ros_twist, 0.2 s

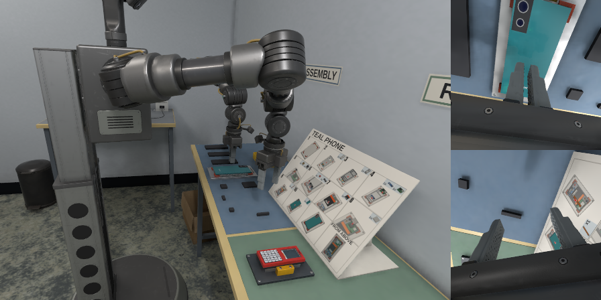R 499 -300 101, -2 -1 -100, 94 34 -2, 67. L 487 -8 67, 0 0 -100, -13 -99 0, 8. Base. Camera 71 -947 500, 35 87 -35, 93 -35 6

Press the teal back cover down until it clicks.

right_twist: {linear: {x: 0.000, y: 0.000, z: 0.000}, angular: {x: 0.00, y: 0.00, z: 0.00}}
right_gripper: {position: 0.067}
left_twist: {linear: {x: -0.024, y: 0.118, z: 0.144}, angular: {x: 0.00, y: 0.00, z: 0.00}}
left_gripper: {position: 0.040}
cmd_vel: {linear: {x: 0.000, y: 0.000}, angular: {z: 0.00}}
